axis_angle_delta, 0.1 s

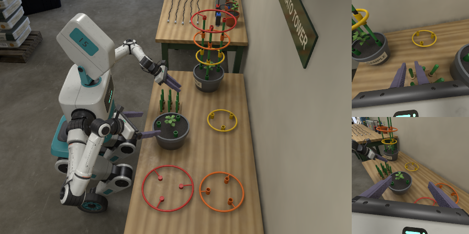R 368 -228 344, 65 56 -52, 63 -78 -5, 128. L 502 236 151, 72 -6 -69, -8 -100 0, 30. Base. Camera 507 -1111 1333, -1 68 -73, 100 1 -1

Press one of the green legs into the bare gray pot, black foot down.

right position: 0.0 0.0 0.0
left position: 0.5 0.2 -2.8; rotation: 0.29 -0.84 -0.46 0.1
base: 0.0 0.0 0.0
